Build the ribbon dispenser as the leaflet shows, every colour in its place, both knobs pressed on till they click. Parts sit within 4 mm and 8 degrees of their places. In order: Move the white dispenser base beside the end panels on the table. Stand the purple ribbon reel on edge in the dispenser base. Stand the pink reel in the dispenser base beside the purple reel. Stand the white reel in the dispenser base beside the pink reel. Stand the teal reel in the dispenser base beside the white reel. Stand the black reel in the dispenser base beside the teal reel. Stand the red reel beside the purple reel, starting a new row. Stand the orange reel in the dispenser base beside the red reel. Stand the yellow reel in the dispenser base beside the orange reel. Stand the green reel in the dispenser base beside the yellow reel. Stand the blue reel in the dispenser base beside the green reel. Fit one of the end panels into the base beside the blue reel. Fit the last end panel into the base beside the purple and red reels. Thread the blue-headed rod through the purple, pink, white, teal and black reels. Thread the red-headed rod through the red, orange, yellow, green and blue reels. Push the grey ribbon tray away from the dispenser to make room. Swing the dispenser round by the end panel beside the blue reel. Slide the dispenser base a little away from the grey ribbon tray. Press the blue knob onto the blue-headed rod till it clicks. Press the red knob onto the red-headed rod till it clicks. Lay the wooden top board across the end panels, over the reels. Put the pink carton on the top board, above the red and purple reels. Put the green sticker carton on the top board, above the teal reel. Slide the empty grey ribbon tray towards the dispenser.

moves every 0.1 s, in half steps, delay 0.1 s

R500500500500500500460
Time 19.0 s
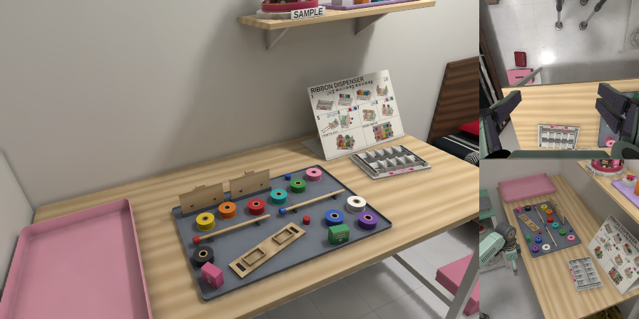C530 R664599412500600500405500468120e731558355

R498502508500504500460e500508512
R494504520500510500460e500520532
R487510538500520500460e493514546
R481514556500530500460e481492548
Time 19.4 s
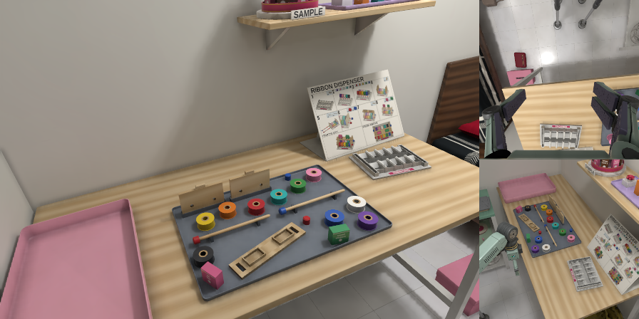C530 R663599415500600500404500473105e731560358

R479518568500536500462e475494556
R477520574500540500500e475510566
R475524576502540500500e473512566
R475524576502540500500e469498556
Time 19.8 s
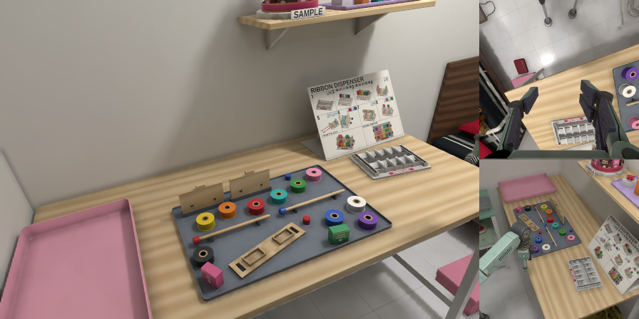C530 R658603429500600499400500500069e727561370

R477524574502540500500
R477526574502540500500
R477528576502540500500
R477528578502542500500e465522560
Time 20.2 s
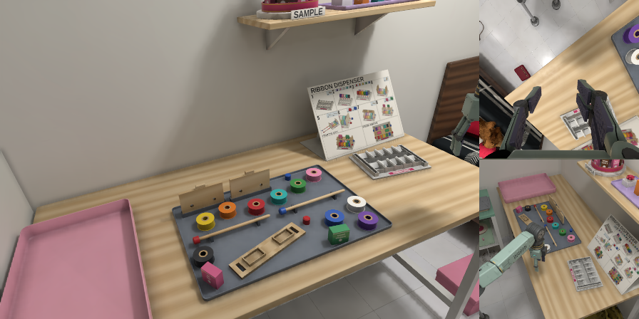C530 R653609445500600499404500528063e719560382

R477530576502542500500e465532562
R475534574502540500500e463524554
R475536576502540500500
R475536576502540500500
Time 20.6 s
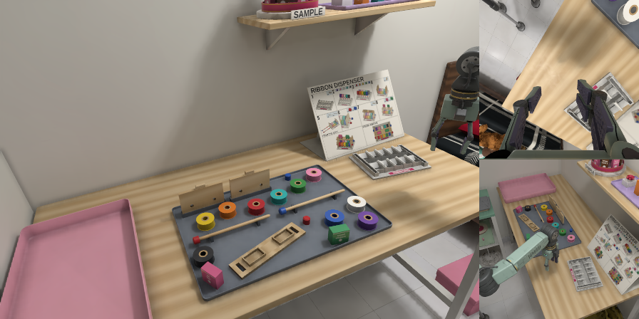C530 R648615460500600499417501555063e711564394

R477538576502540500500
R477538576502540500500
R477540576502540500500
R477542576502540500500
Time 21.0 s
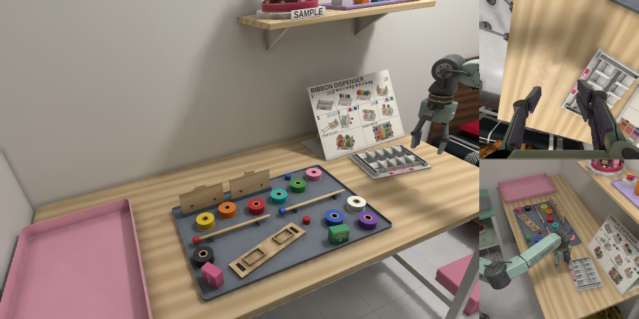C530 R643623476500600499436501577063e701568405

R477544574502540500500
R475544576504540500500
R477546572504538500500
R479548566502536498500
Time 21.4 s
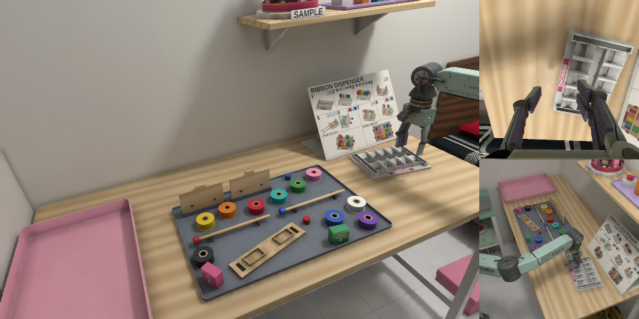C530 R638632492500600499461501592063e687574414

R485542548502526498500
R490534530502516500500
R498520514
hold
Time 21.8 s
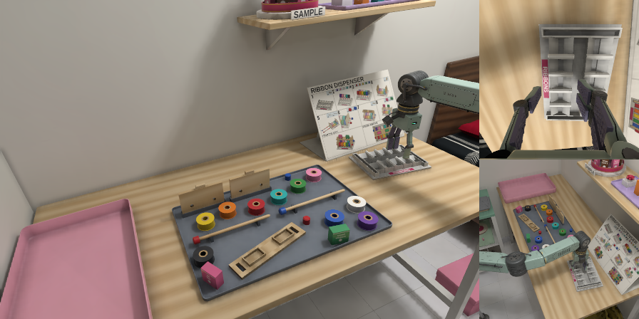C530 R635640500500600499477501597063e676580420

R500502502502500500500
hold
hold
R500502500
R498508500
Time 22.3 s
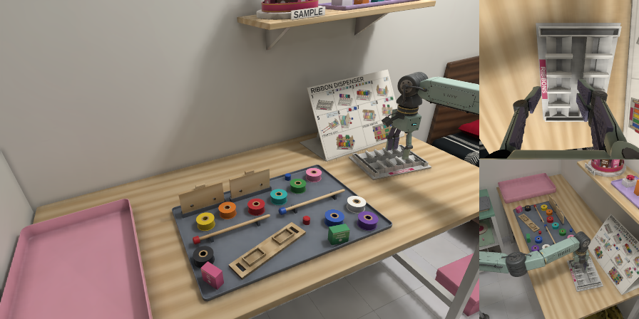C530 R635641501500600500477500597063e676581420

R498518500
R498530502
R498540502
R498542502
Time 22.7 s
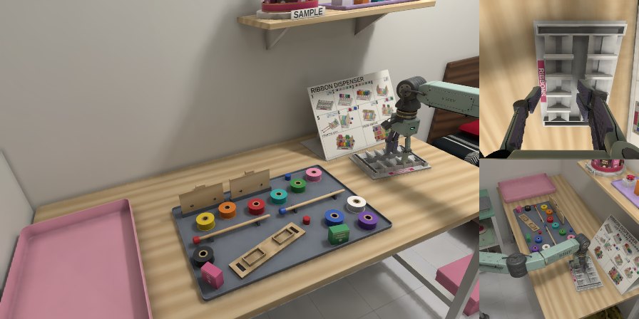C530 R635645501500600500477500597063e676583420

R498538500
R500526500
R500516500
R500508500
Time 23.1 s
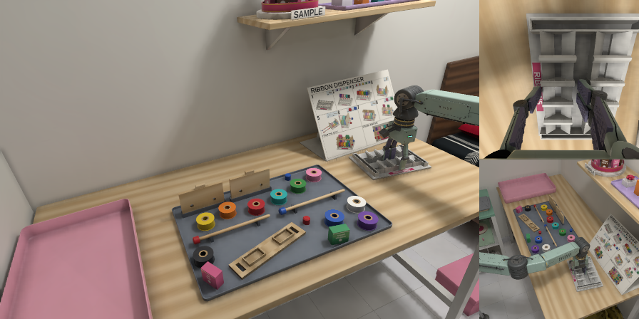C530 R635652501500600500477500597063e676587421

R500504500
hold
R500500500500500500475
hold
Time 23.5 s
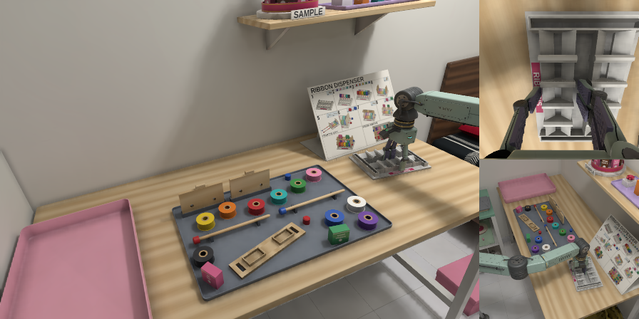C530 R635653501500600500477500597063e676587421

hold
hold
hold
hold
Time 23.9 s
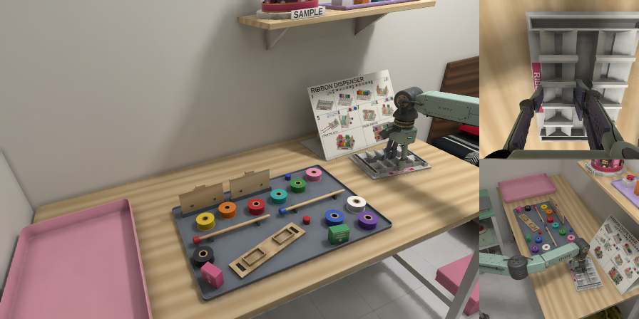C530 R635653501500600500477500597050e676587421

hold
hold
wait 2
R500494502
R500484500
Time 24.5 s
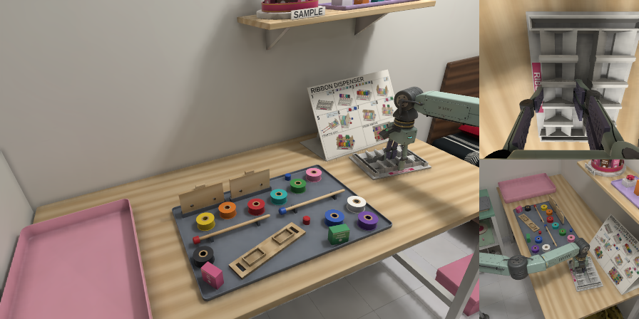C530 R635653501500600500476500597050e676587421

R500468492
R502450480
R505434452
R505428430
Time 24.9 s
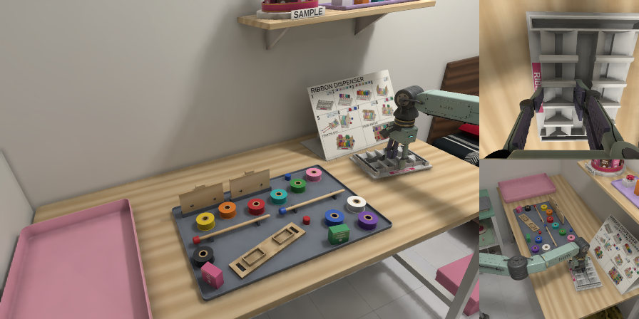C530 R635651499501600497477503597050e677585420

R509430408
R511424398
R511430392
R507438394
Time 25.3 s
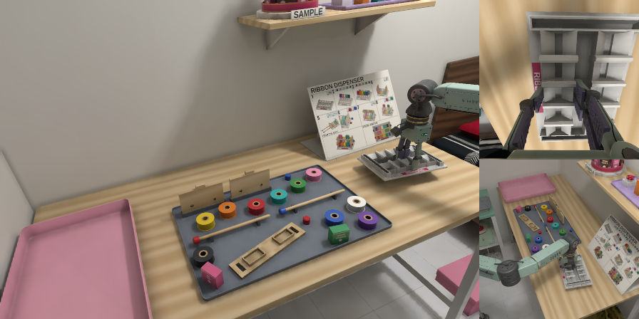C530 R637641481501600498477502597050e693576412

R509452392
R509456392
R509458394e561484441
R507462402e555504449
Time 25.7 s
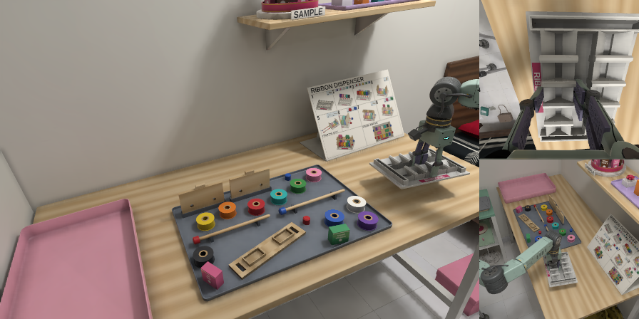C530 R639634458501600498477502597050e707568400

R505470428e541504461
R505476452e526496470
R500478478e514492482
R500480492e508494488
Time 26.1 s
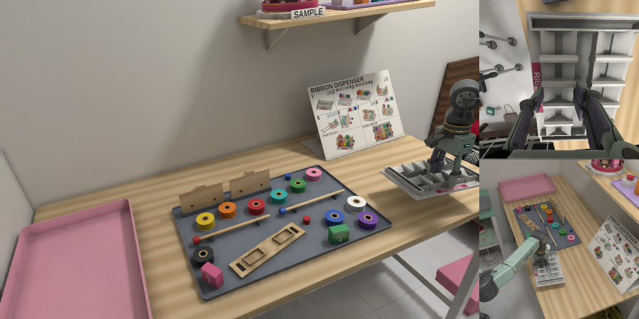C530 R641631442501600497477503597050e715569393

Re504494492
hold
R498482500508500502500
R498482500510500502500
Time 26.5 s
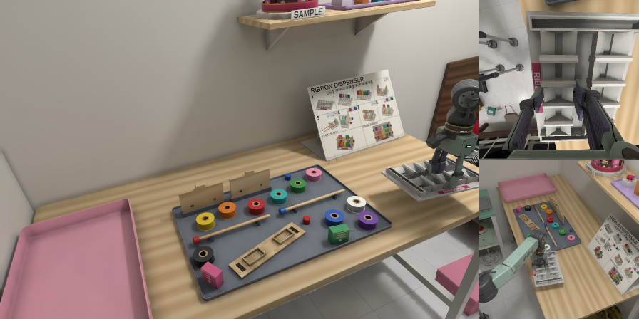C530 R641631441501600497477503597050e716569392

R500482500
R500482500508500502500
hold
B502503500
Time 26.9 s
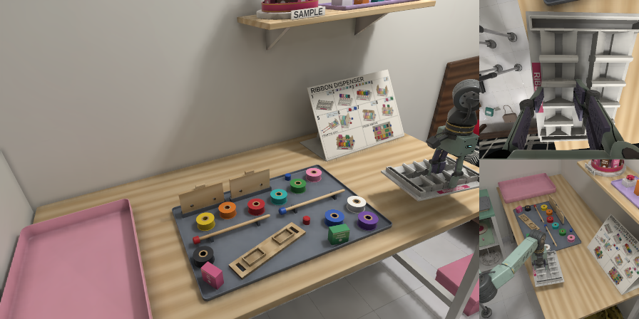C530 R641631442500600499477501597050e716569392

B507508500
B512513500
B517519500
B521524500
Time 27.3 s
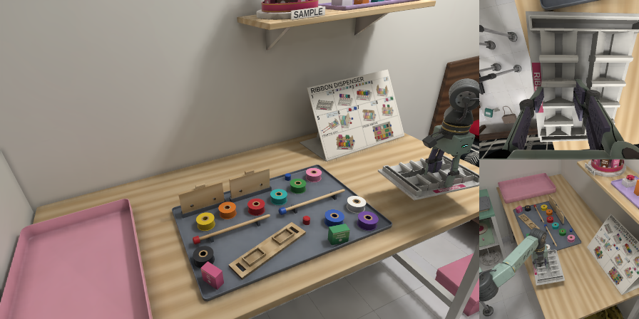C530 R637630443500600499477501597050e713569393

B525529499
R500484500508500502500 B529532499
R500484500 B532536499
B534539500
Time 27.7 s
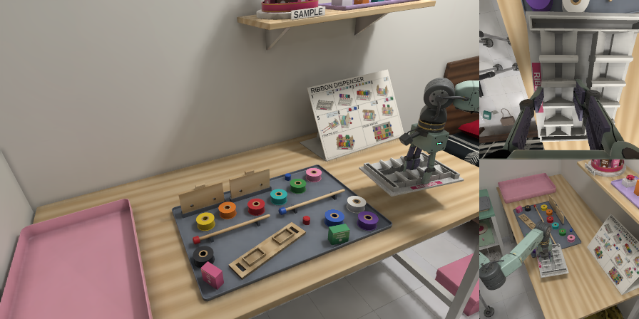C530 R623630449500600500477500597050e699569399

B536541500
B537542500
B539544499
B539544499
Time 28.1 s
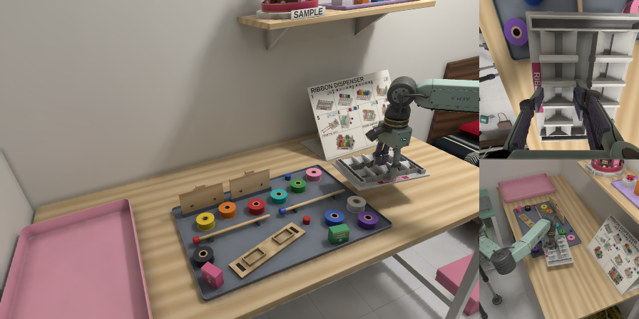C530 R603630458500600500477500597050e678569408

B537543499
B536541499
B534539499
B532536500
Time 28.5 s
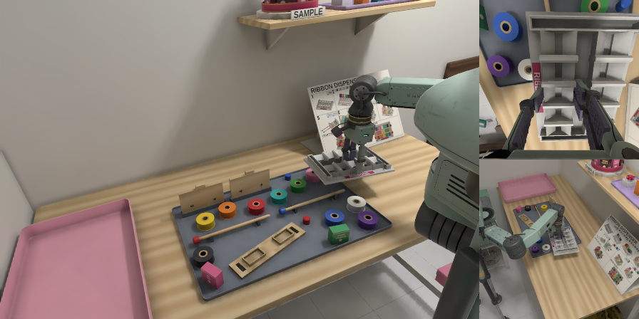C530 R581631467500600500477500597050e656569417

B529533500
B526529500
B522525499
B517519500
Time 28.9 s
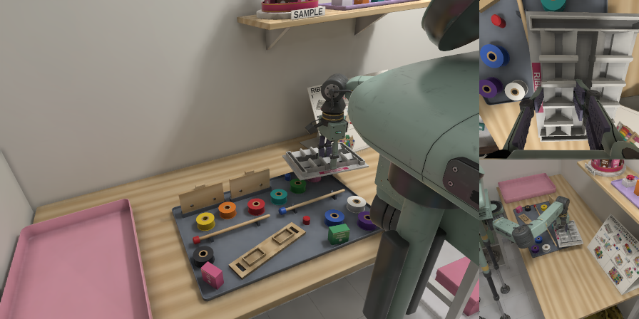C530 R563631475500600500477500597050e639569424

B512514500
B507508500
hold
hold
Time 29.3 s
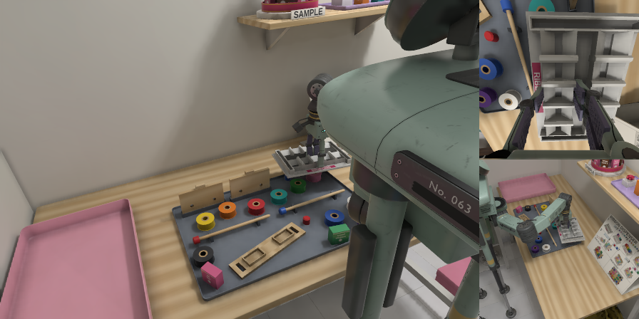C530 R556631478500600500477500597050e631569428

hold
hold
hold
R486474506
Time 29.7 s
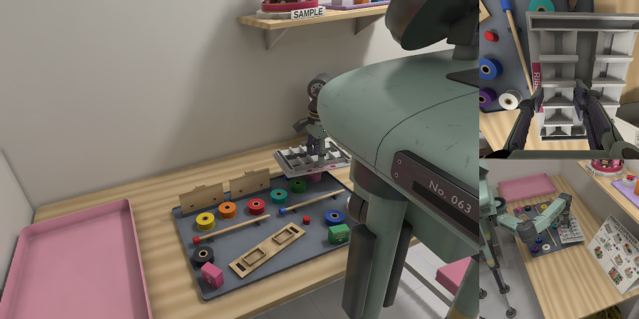C530 R556631478500600500478500597050e631569428

R470464516506498502500
R442454531506494502500
R419450543508492500500
R403456551508490500500
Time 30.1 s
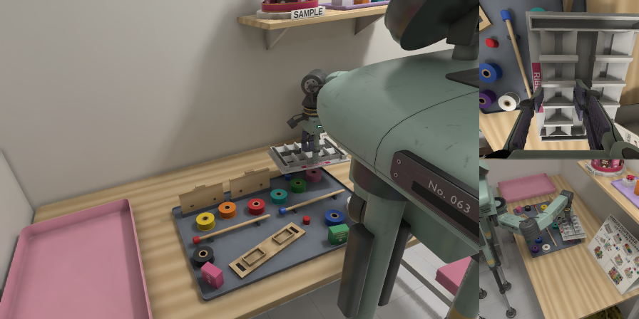C530 R550627482500600499476501597050e626568432

R399466553508490502500
R403486551508490504500
R407504549508492502500
R415528545506492502500
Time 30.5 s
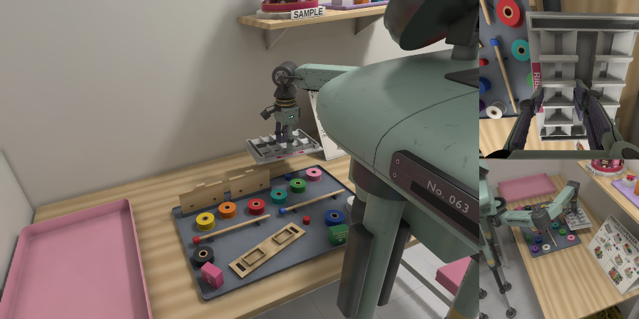C530 R529624493500600499469501595050e606567446

R419546543508492502500
R421558543508492502500
R425556541508494502500
R440550533508496504500
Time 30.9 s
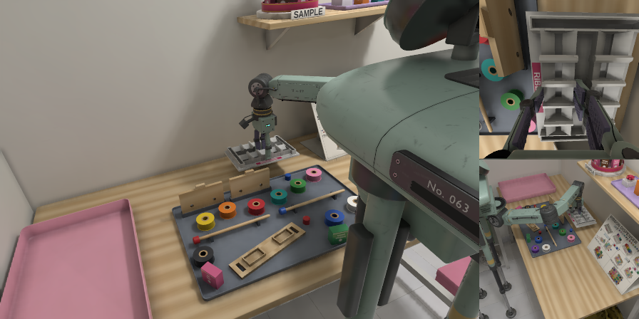C530 R511636502501600499464501593050e588574455

R454546525508496504500
R476536516
R490522506
R500508502
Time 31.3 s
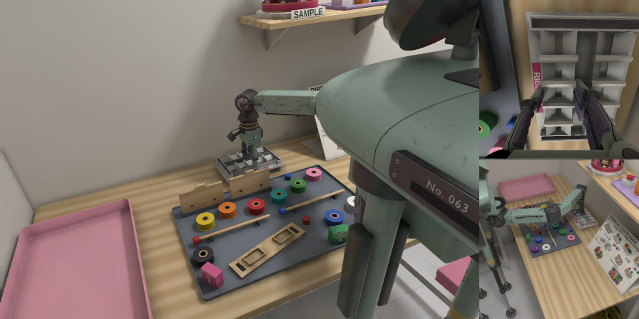C530 R501650507501600499461501592050e577583459

R502510500502500502513
hold
hold
hold
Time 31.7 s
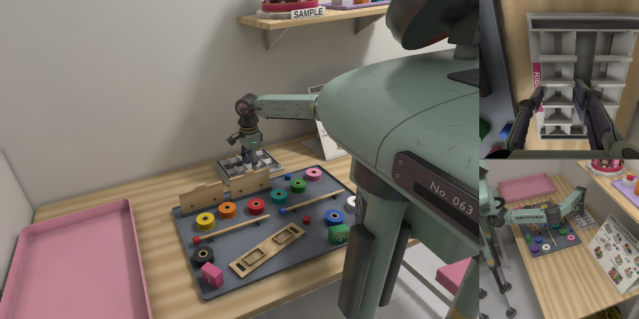C530 R500652508500600500461500592056e577584460

hold
hold
hold
hold
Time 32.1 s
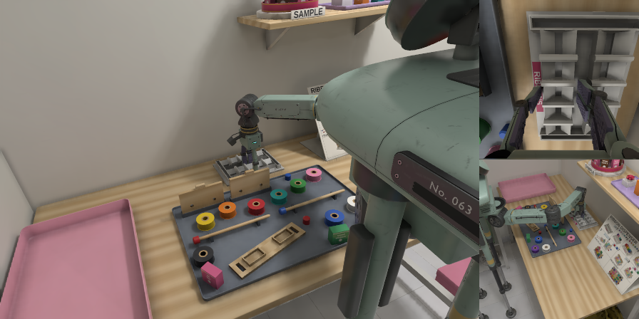C530 R501653508500600500461500592063e577585460

hold
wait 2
R500490500
R502476498
R506456494500502498500
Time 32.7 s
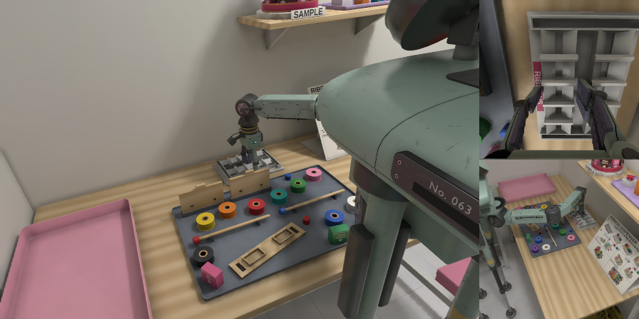C530 R501652507500600500461500592063e577584460

R514442486500508496511
R532438468502516494500
R551442453502524490500
R563444441502530486500
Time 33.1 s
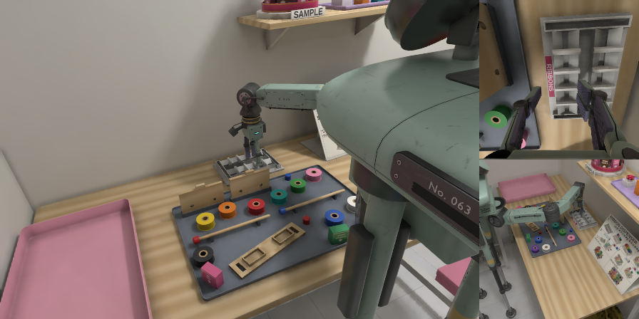C530 R506640503503600502469500595063e581577458

R567450437502534486500
R571462433500536484500
R571476433498536484500
R571492433498534484500
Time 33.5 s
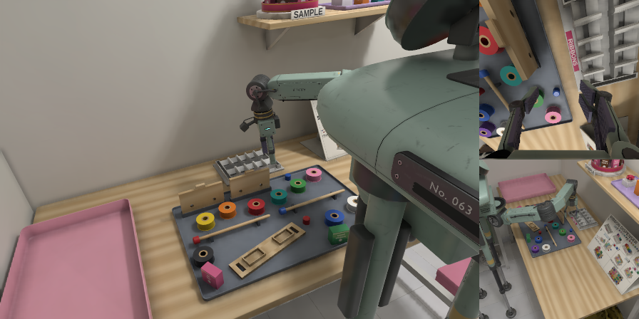C530 R520631489514599502493500600074e592566452

R571504433498534484500e548502481
R573510429496536484500e552510481
R571512431494536484500
R571510431494536484500
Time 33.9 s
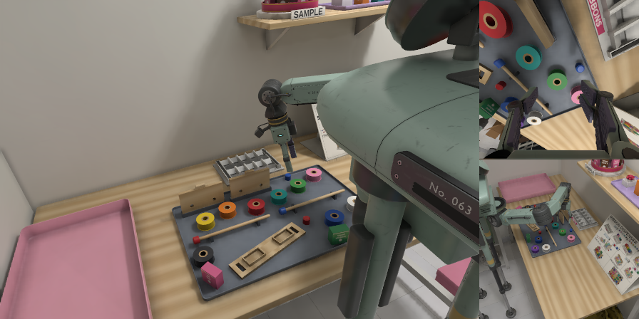C530 R535632475524597496518500598074e603564447

R571510431494536484500
R571512433492536484500
R571512431492536486500
R569510433490534486500
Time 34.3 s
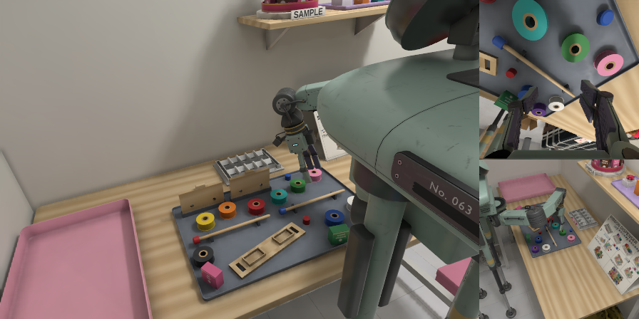C530 R550634461533593485542500591074e612560440

R571510431490536486500e547496461
R569510431490536488500e554526465
R571512429488536488500e561528459
R569512431488534488500e555512451
